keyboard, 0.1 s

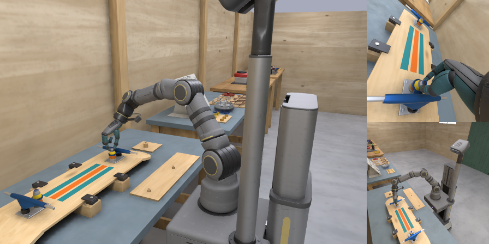R -295 447 1102, 0 100 0, -82 1 -57, 3, tips 12 27 104, 13 50 105, 6 36 62. Base. Camera 559, 0 29 96, 100 -1 0

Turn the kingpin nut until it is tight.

> r1 e11 x3
